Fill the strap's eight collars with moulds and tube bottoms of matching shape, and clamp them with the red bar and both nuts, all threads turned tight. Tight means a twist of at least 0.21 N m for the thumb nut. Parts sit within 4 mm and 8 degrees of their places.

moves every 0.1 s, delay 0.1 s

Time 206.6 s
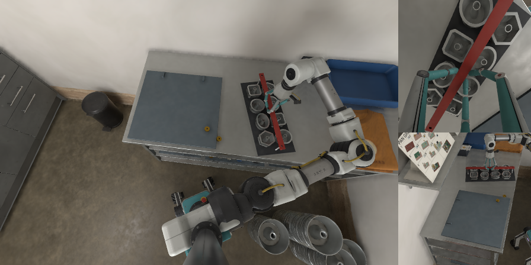C569 R595706366500600500401500489025t500475699i512510698m487510698e634649287

R500512498
R500511498
R499507498
R499503499
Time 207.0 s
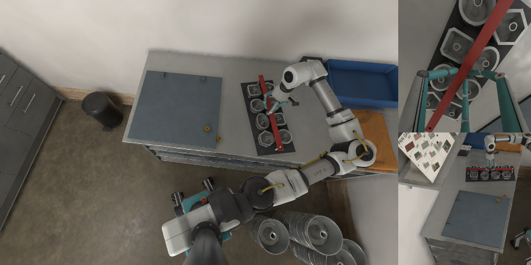C569 R595711366500600500401500489025t500475699i512510698m487510698e634649286

hold
hold
hold
R499501498
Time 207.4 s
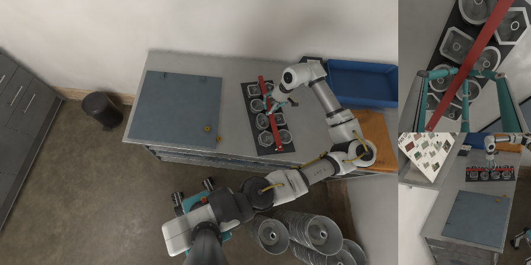C569 R595712366500600500401500489025t500475699i512510698m487510698e634649286

R499504498
R499506498
R499507498t500507499i498496499m502495499
Rt500502500i499499500m501498500
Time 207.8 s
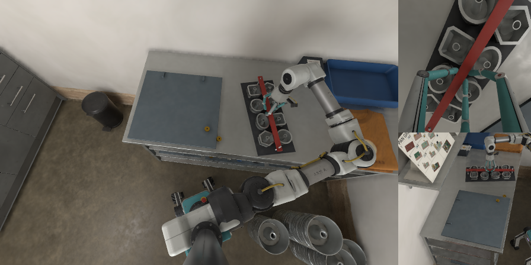C569 R595713366500600500401500489025t500475699i512510698m487510698e634649286

R499502499t500499500i501500500m499500500
Ri501501500m499501500
Rt500499500i502501500m498501500
Rt500498500i503501500m497501500
Rt500495499i506503500m494503500
